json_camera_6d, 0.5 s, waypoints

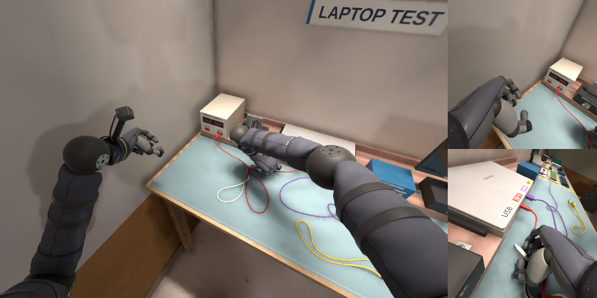R 181 78 761, 14 52 84, 87 35 -36, 12, tips 17 27 106, 17 66 108, 6 43 74, -10 41 65, -22 39 60. L -196 -8 559, 59 27 76, 54 57 -62, 16, tips 17 -26 106, 17 -69 108, 6 -44 74, -10 -40 66, -21 -39 60. Base. Camera 1406, 0 -72 -69
{"right": {"position": [0.181, 0.078, 0.761], "rotation": [0.478, -0.782, 0.400, 0.867, 0.347, -0.357], "gripper": 0.012, "thumb": [0.017, 0.027, 0.106], "index": [0.017, 0.066, 0.108], "middle": [0.006, 0.043, 0.074], "ring": [-0.010, 0.041, 0.065], "little": [-0.022, 0.039, 0.060]}, "left": {"position": [-0.196, -0.008, 0.559], "rotation": [0.603, -0.775, -0.192, 0.537, 0.572, -0.620], "gripper": 0.016, "thumb": [0.017, -0.026, 0.106], "index": [0.017, -0.069, 0.108], "middle": [0.006, -0.044, 0.074], "ring": [-0.010, -0.040, 0.066], "little": [-0.021, -0.039, 0.060]}, "base": [0.000, 0.000, 0.000]}

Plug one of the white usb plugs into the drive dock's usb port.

{"right": {"position": [0.181, 0.083, 0.767], "rotation": [0.477, -0.783, 0.400, 0.868, 0.347, -0.356], "gripper": 0.012, "thumb": [0.017, 0.027, 0.106], "index": [0.017, 0.066, 0.108], "middle": [0.006, 0.044, 0.074], "ring": [-0.010, 0.041, 0.066], "little": [-0.021, 0.039, 0.060]}, "left": {"position": [-0.196, -0.008, 0.559], "rotation": [0.603, -0.774, -0.192, 0.537, 0.572, -0.620], "gripper": 0.016, "thumb": [0.017, -0.025, 0.106], "index": [0.017, -0.069, 0.107], "middle": [0.006, -0.044, 0.073], "ring": [-0.010, -0.040, 0.066], "little": [-0.021, -0.039, 0.060]}, "base": [0.000, 0.000, 0.000]}
